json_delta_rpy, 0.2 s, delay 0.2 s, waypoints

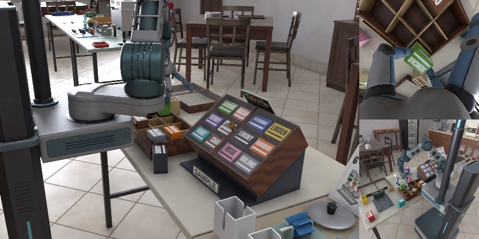R 395 262 124, 0 0 -100, -1 100 0, 59, tips 0 -39 157, 126 0 136, 0 39 157, -126 0 136. Base. Camera -165 -1065 594, 40 84 -37, 90 -43 1

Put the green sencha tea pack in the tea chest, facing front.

{"arm": {"position": {"x": 0.2, "y": -0.4, "z": -42.5}, "rotation": {"roll": -0.3, "pitch": 0.2, "yaw": -0.5}, "grip": 0.28, "thumb": {"thumb_x": 0.0, "thumb_y": 5.0, "thumb_z": -1.4}, "index": {"index_x": 0.1, "index_y": 0.0, "index_z": -0.1}, "middle": {"middle_x": 0.0, "middle_y": -8.2, "middle_z": -2.4}, "ring": {"ring_x": -0.1, "ring_y": 0.0, "ring_z": -0.1}}}
